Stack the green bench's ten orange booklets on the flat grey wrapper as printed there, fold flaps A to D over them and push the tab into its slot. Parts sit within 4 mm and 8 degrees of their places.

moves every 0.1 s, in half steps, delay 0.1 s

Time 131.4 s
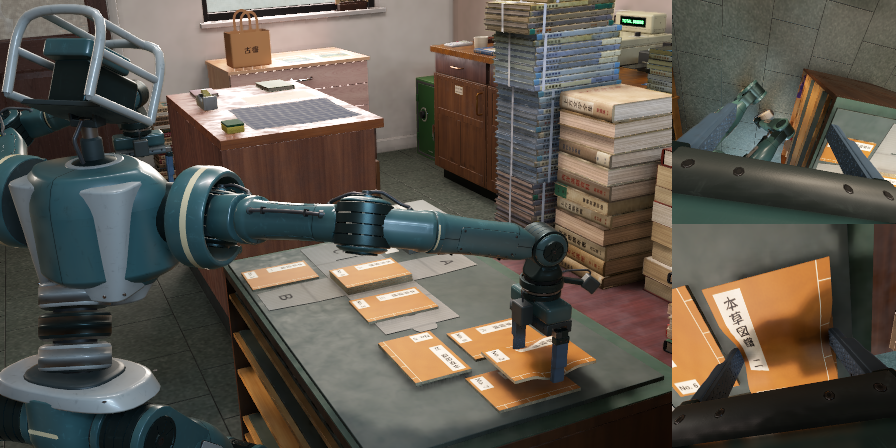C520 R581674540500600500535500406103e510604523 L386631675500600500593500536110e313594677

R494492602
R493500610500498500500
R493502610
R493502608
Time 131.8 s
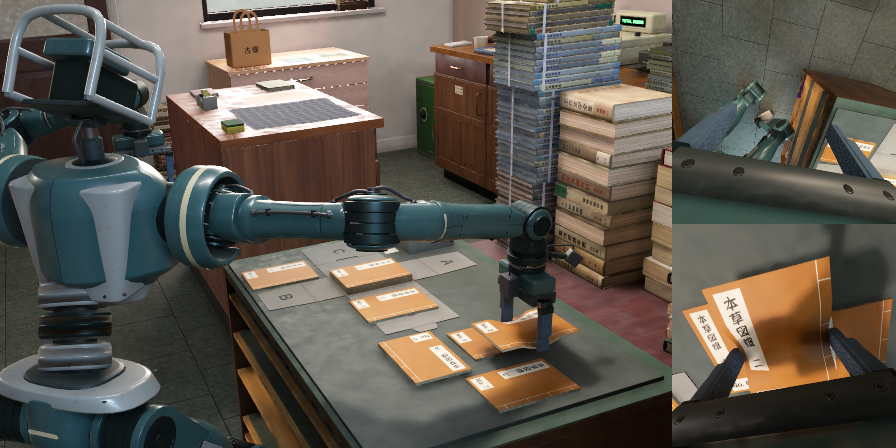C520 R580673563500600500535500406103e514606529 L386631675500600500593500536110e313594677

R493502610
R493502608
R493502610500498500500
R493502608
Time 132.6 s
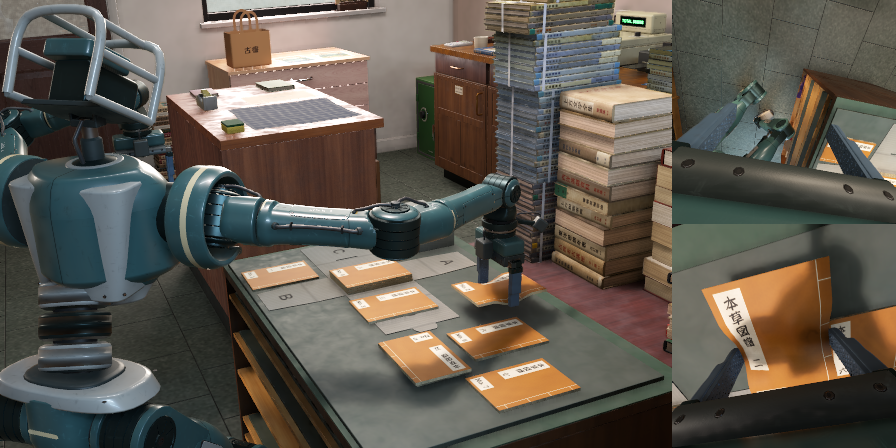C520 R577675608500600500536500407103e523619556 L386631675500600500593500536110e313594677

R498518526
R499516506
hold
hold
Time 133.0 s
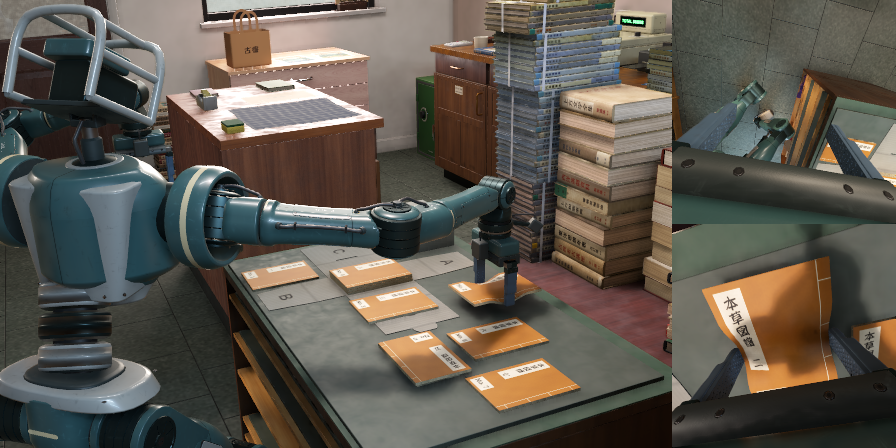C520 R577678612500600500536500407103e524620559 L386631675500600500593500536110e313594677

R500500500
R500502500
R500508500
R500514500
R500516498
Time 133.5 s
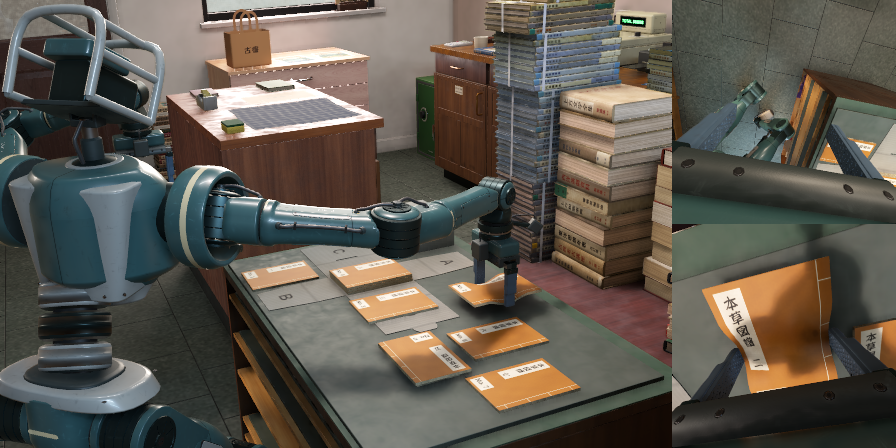C520 R577679612500600500536500407103e523621559 L386631675500600500593500536110e313594677

R500516498500498500507
hold
R500504500500500500500
hold
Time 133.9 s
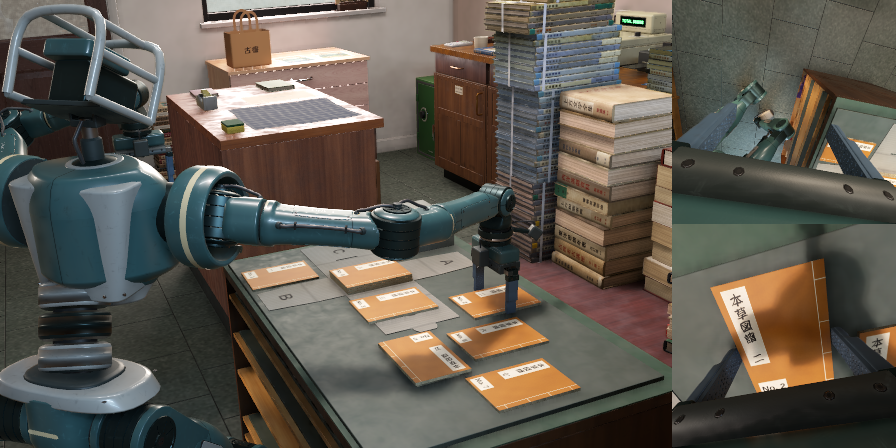C520 R577682611500600500537500407110e523621559 L386631675500600500593500536110e313594677

hold
hold
R500486500
R499472496
R499466469
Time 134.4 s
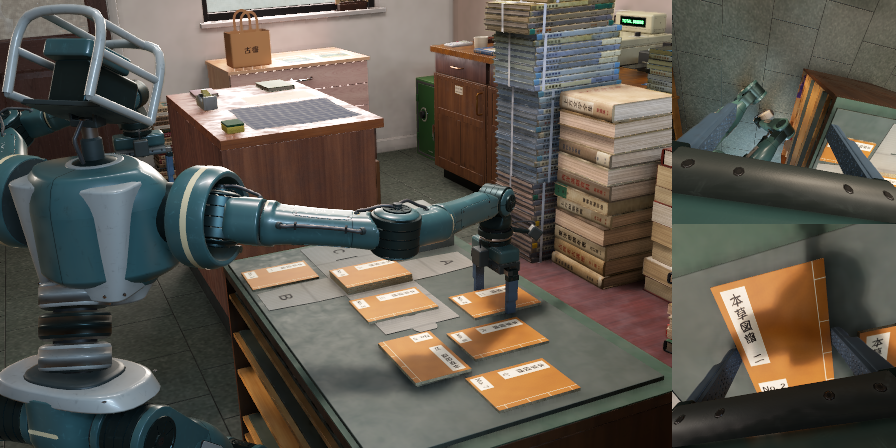C520 R577680611500600500536500407110e523621558 L386631675500600500593500536110e313594677

R497468439
R496480408
R496492394
R495498388
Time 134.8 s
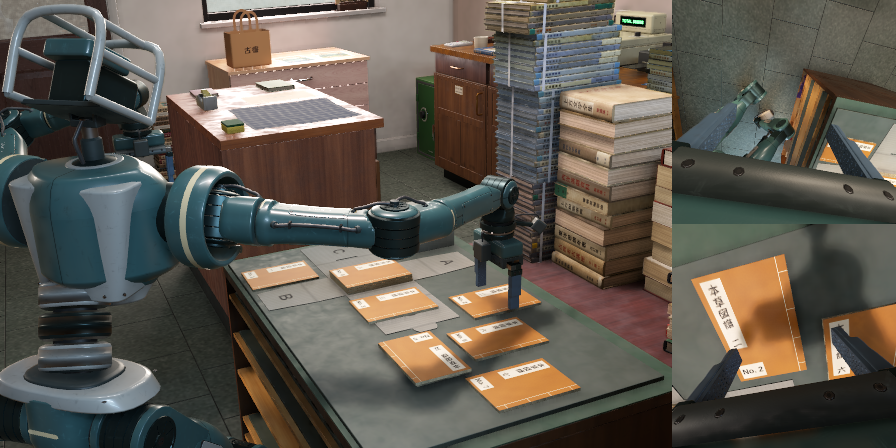C520 R576675597501600500536500407110e521614543 L386631675500600500593500536110e313594677

R495500390
R495500388e470462435
R495498388e469470440
R495498390
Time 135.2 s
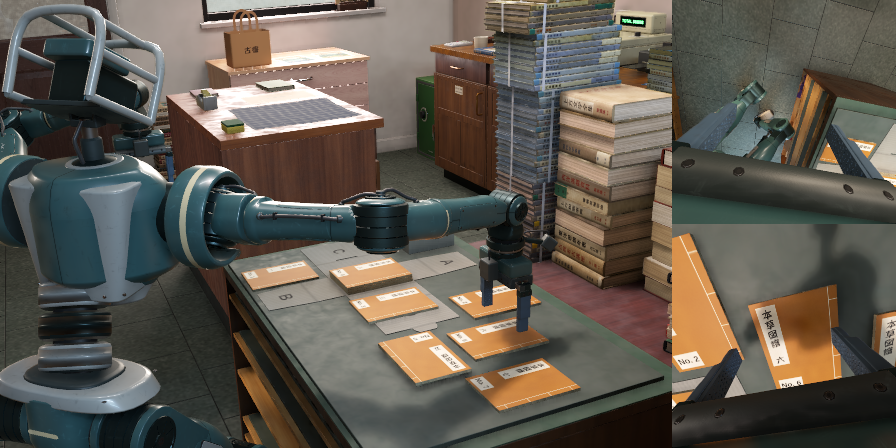C520 R575674573501600500536500407110e514606528 L386631675500600500593500536110e313594677

R495500388500500502500
R497500388
R497502390
R496504396
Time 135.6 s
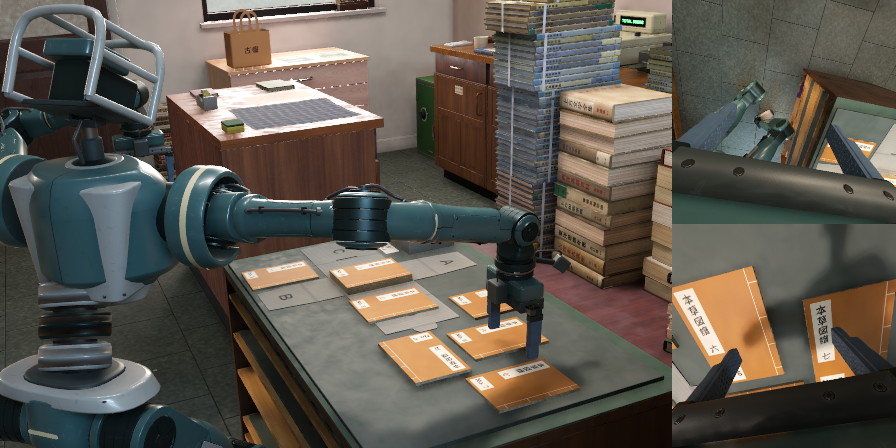C520 R574674549500600500537500407110e507600519 L386631675500600500593500536110e313594677

R496506410e476500472
R498512437
R499516465
R500510486
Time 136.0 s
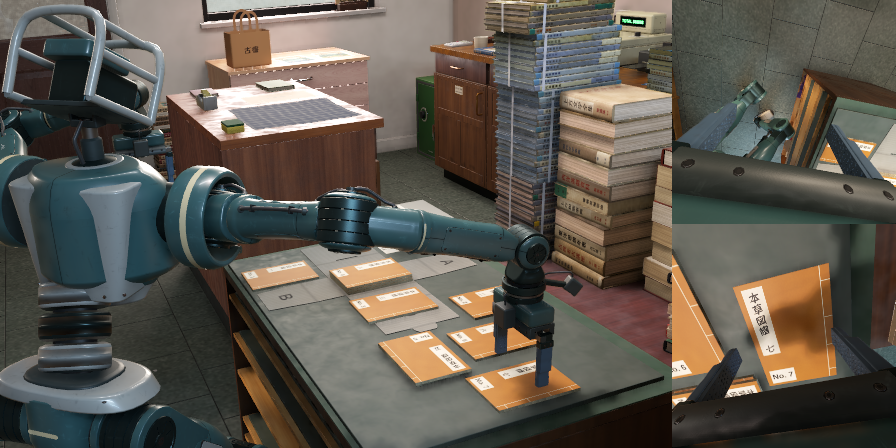C520 R574676532500600500537500407110e504601515 L386631675500600500593500536110e313594677

hold
hold
R500506500
R500514500
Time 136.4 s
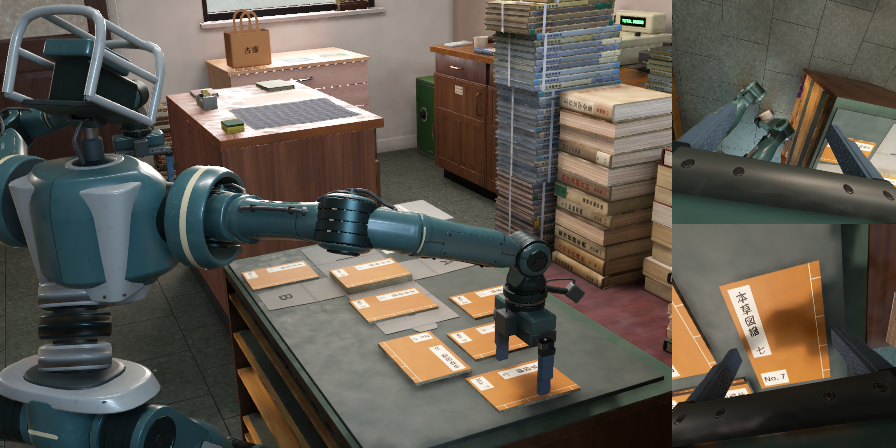C520 R574677531500600500537500407110e504601515 L386631675500600500593500536110e313594677

R502518500
R502516500
R500514500
R500512500
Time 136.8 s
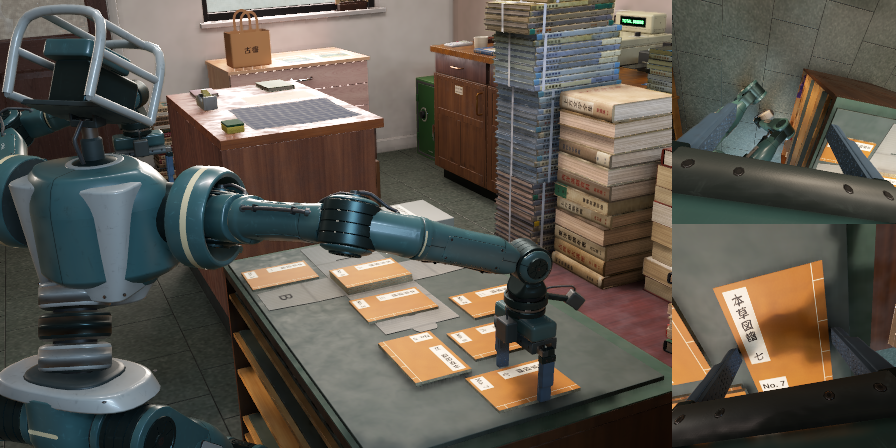C520 R574681531500600500537500407110e505602516 L386631675500600500593500536110e313594677

R500506502
hold
R500500500500500500492
hold
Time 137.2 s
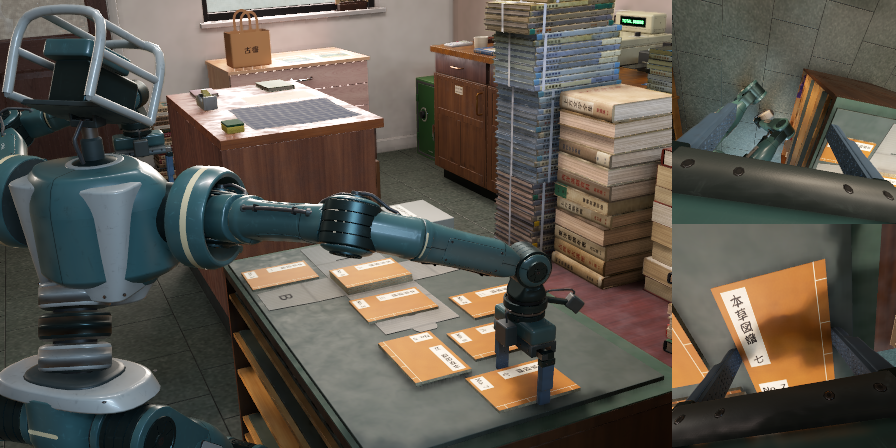C520 R574682531500600500537500407109e505602516 L386631675500600500593500536110e313594677

hold
hold
hold
hold
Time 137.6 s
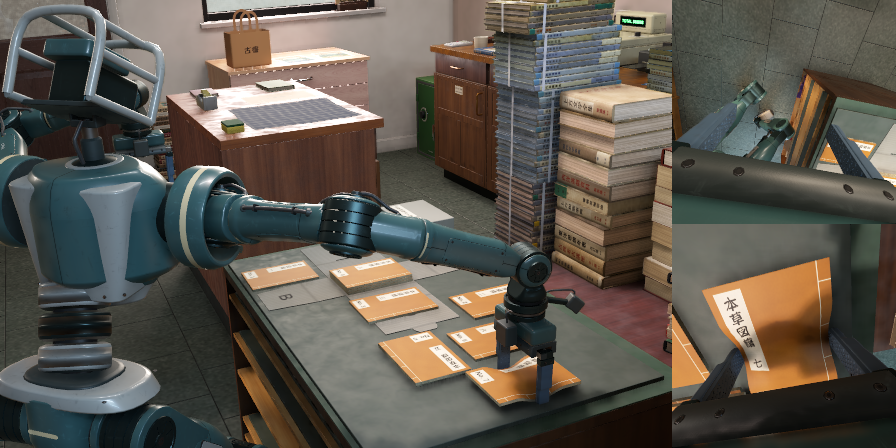C520 R574682531500600500537500407103e505602516 L386631675500600500593500536110e313594677

R500488500
R497474504
R489460517
R480454535
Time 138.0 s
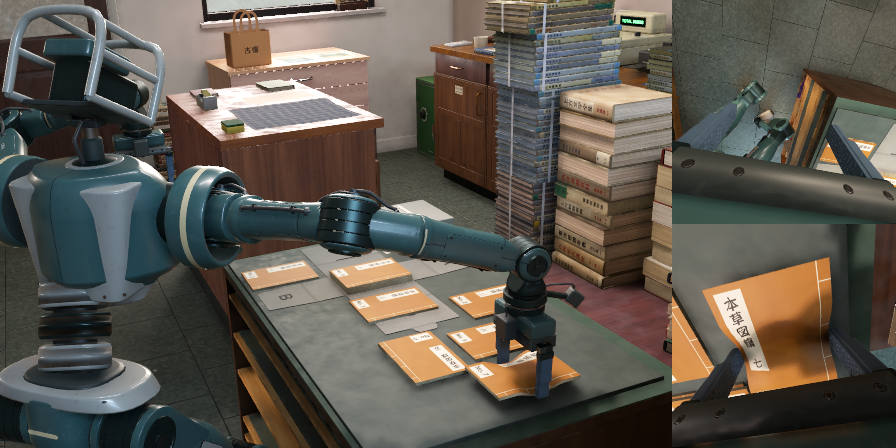C520 R573677532500600500537500407103e503600515 L386631675500600500593500536110e313594677

R468468562
R459486583
R453496592e498494500
R451498594
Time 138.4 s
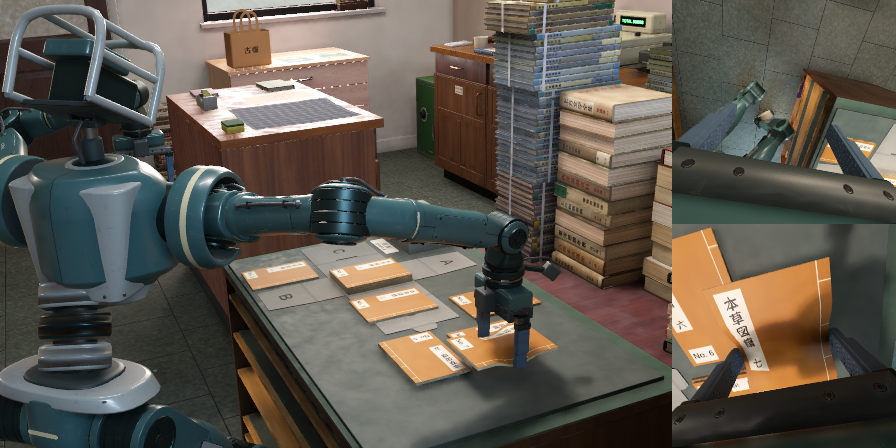C520 R565673548500600500537500407103e502596514 L386631675500600500593500536110e313594677

R451498595
R451498594
R451498594
R453498594500498500500
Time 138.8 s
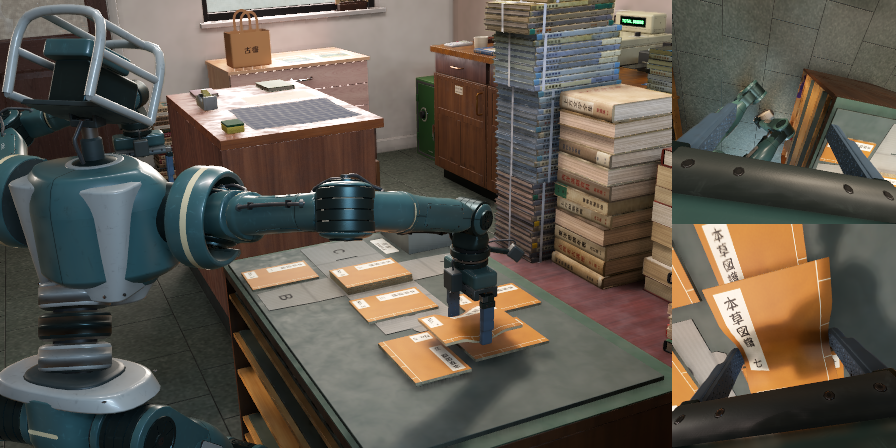C520 R554672569500600500537500407103e504596517 L386631675500600500593500536110e313594677

R453498594e526520526
R451498594e530526531
R453496594e533528538
R453496594e534532542
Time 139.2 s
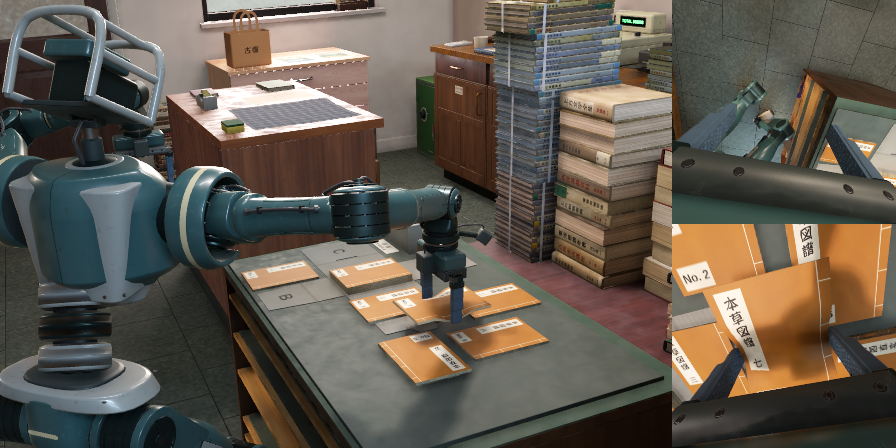C520 R544672589500600500537499407103e511601524 L386631675500600500593500536110e313594677

R451498594
R451498594
R453498594
R453498594
